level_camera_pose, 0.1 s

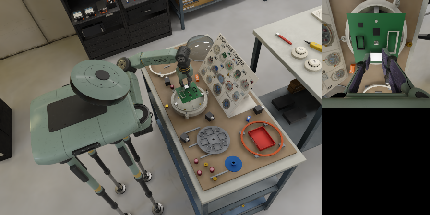R -18 1179 1022, 0 100 0, -94 0 -34, 29. Base. Camera 1312, -11 80 59, 99 14 0
R495795505500600500406500466029 B500500500

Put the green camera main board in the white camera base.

R495796505500600500406500466020
